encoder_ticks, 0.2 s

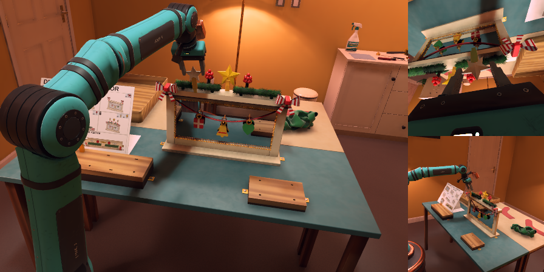R joints 12 1 82 0 69 -14, 742 -146 388, 45 -10 -89, 0 99 -11, 61. Base. Camera -316 -377 739, 85 14 -50, 19 -98 5
2185,2055,2982,2048,2838,1890,61,0,0,2048

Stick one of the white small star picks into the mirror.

2229,2096,2901,2066,2846,1843,52,0,0,2048
